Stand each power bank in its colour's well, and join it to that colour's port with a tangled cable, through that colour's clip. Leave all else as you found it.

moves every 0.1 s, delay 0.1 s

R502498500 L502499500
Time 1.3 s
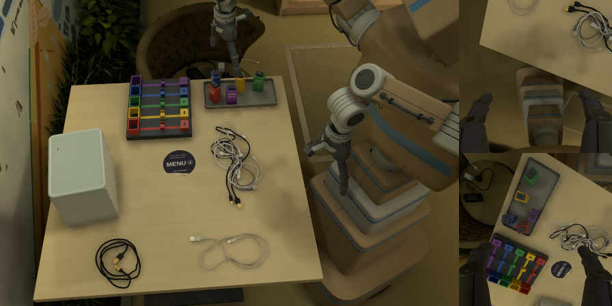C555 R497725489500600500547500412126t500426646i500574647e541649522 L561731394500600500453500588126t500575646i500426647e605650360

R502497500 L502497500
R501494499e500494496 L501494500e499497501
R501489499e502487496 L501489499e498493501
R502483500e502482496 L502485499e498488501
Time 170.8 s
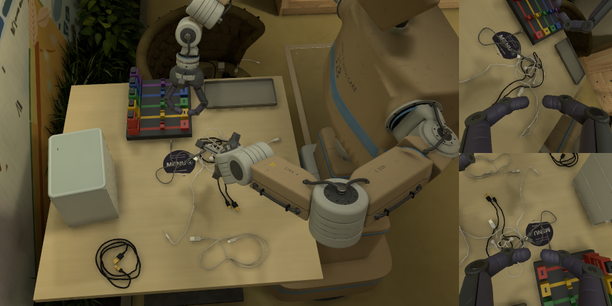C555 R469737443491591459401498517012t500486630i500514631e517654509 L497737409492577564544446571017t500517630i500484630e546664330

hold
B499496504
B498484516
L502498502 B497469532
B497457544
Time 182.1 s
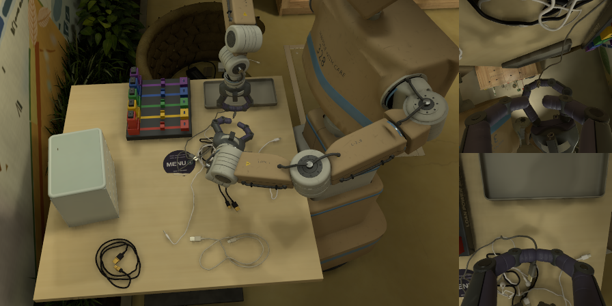C555 R506761468504599510600497495000t500495630i500506631e504668510 L505755453518527595405480524017t500517630i500484630e548712379

R508501507503511502500e503499495 L504503514
Rt500521482i500468470 L503500506500500500500
R501499501501501500500t500518486i500472476
Rt500515489i500476481
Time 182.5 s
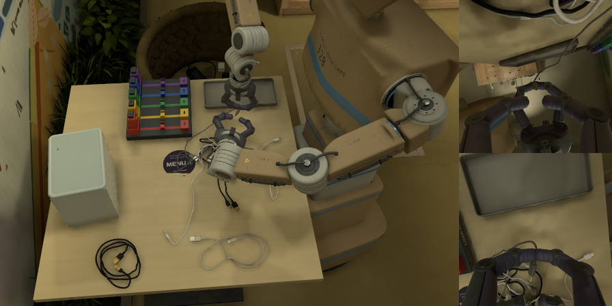C555 R509762470503599514598500482000t500495630i500506631e505667509 L506756458518526595404483523017t500517630i500484630e547714382

Rt500512492i500480486
Rt500511492i500482487
hold
R500499500i500481486
hold
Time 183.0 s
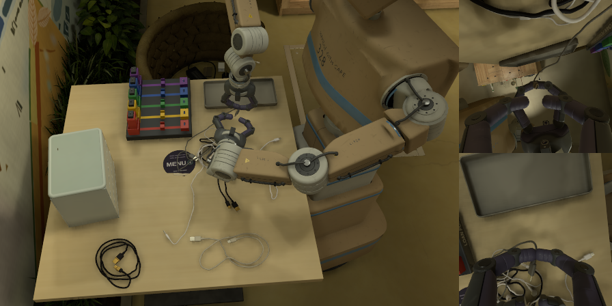C555 R509762470503599514598499481000t500494630i500506631e505667508 L506756458518526595404483523017t500517630i500484630e547714382

hold
hold
R501498499497497501500t500512491 L503498501502503511500t500498499i500502499
R500497498494495503500t500513491i500480485 L503498501503506522500t500495498i500506497
R500496497491493504500 L502499501504507526500t500498500i500502499
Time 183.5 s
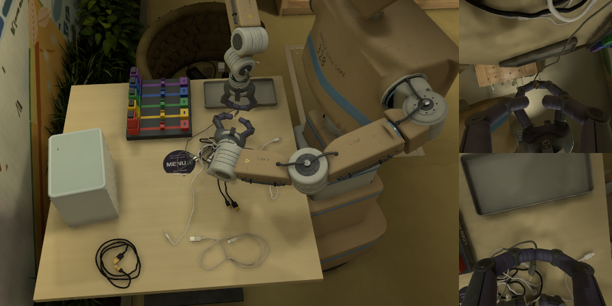C555 R509762470502599513599500483000t500494630i500506631e505667509 L506756458518525595406476525016t500517630i500484630e548714382

R500496496490491504500 L502499501504506524500t500496499i500505498
R499496495491491504500 L502498501503504514500t500502501i500498502
R499496493492492503500 L501498500501501505500t500502501
R499495490494495502500
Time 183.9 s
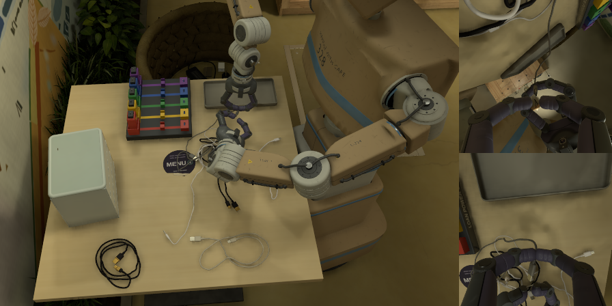C555 R508760467495600499600505495000t500494630i500506631e503665515 L506756458519526595421447530008t500513629i500488629e548714379

R499495488 L502499500
R500496490
R500497493
hold
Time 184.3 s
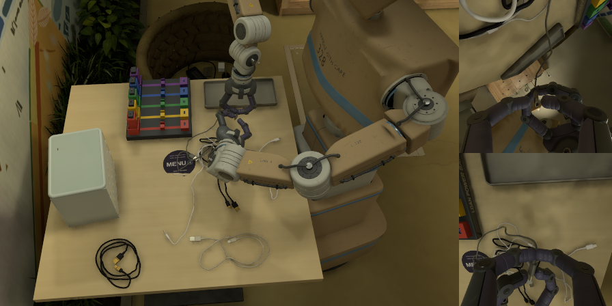C555 R507759463494600494600506499000t500494631i500506631e503665515 L506756458518526595421446530013t500515630i500486630e548714379

R501498500
hold
hold
Lt500494500i500505500
hold
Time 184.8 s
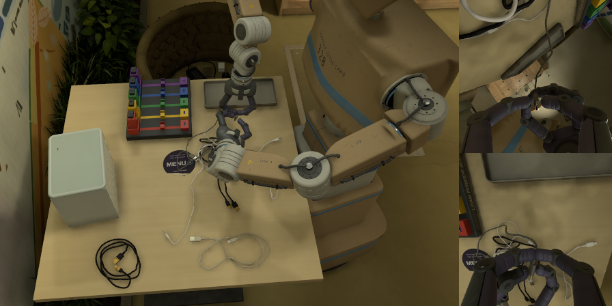C555 R507759462494600494600506499000t500494631i500506631e503665514 L506756458518526595421446530013t500515630i500486630e548714379

Li500505500
Rt500513490 Lt500497500i500505500
Lt500498498i500506497
Lt500489491i500519486
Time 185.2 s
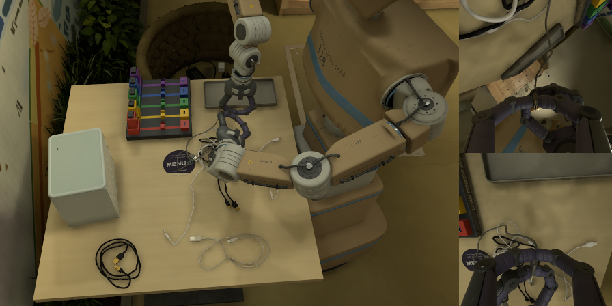C555 R507759462494600494600506499000t500494631i500506631e503665514 L506756458518526595421446530003t500510630i500490631e548714379

Lt500481484i500528474
Lt500480483i500530471
Lt500479483i500532471
hold
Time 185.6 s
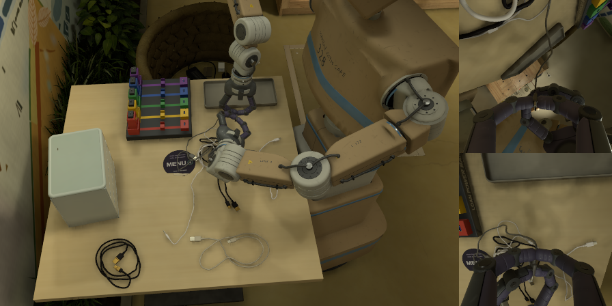C555 R507759462494600494600506499000t500494631i500506631e503665514 L506756458518526595421446530001t500509629i500491630e548714379

hold
Lt500479483i500532470
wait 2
Rt500511492i500482487
Rt500503495i500493493
Rt500493499i500505498
Rt500490499i500510499
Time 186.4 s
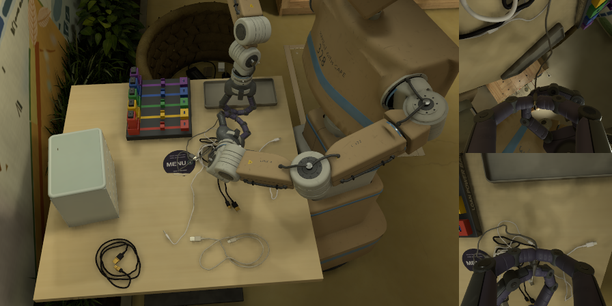C555 R507759462494600494600506499000t500494631i500506631e503665514 L506756458518526595421446530001t500508629i500491630e548714379

Rt500490501i500511501
Rt500495501i500508501
Ri500503500
hold
